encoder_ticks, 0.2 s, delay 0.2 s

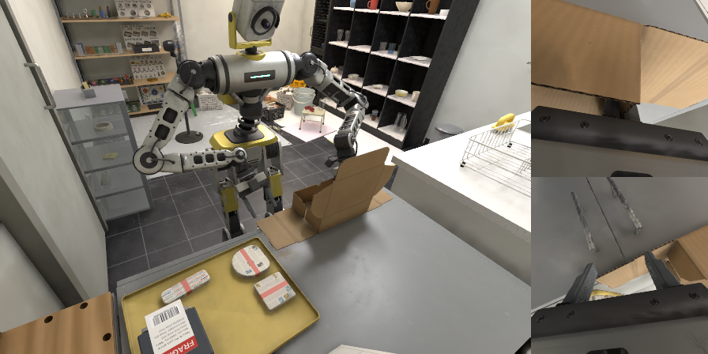R joints 33 43 -93 127 -11 -73 102, 325 -89 814, 64 19 -74, -1 97 24, 73. L joints 25 56 -57 117 25 -68 62, 421 242 826, 49 2 -87, -3 100 0, 2. Torso joints 459. Base. Camera 949 -432 1451, -72 40 -57, 47 88 2
2423,2542,990,3495,1927,1214,3208,73,2334,2680,1403,3383,2327,1275,2751,2,459,0,0,2048

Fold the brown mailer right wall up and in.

2375,2545,968,3456,1799,1248,3262,73,2336,2679,1403,3381,2329,1272,2750,0,459,0,0,2048
